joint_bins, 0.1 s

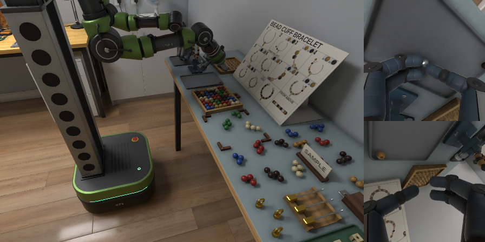R joints -1 2 96 3 -57 -105, 597 -119 886, 36 66 -65, -58 71 40, 15, tips 0 -16 129, 12 15 131, -12 15 130. L joints -18 1 92 -32 -64 -124, 525 134 811, 6 -2 -100, 86 51 4, 2, tips 0 10 129, 12 -10 132, -12 -8 130. Torso joints 686. Base. Camera 190 -990 1308, 20 75 -63, 97 -26 0

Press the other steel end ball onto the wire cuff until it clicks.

128 128 128 128 128 128 29 128 128 128 128 128 128 128 128 128 135 127 131 142 130 123 1 128 128 128 128 128 128 128 128 128 128 128 128 128
